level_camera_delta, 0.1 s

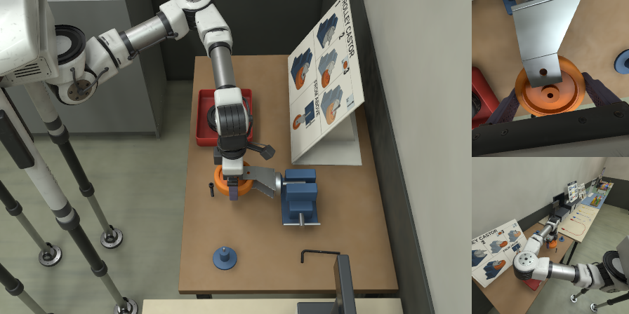R -32 1062 699, -1 100 0, 0 0 -100, 100. Camera 1150, -2 81 58, 100 3 0

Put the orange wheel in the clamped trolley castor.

R503499500500500500485
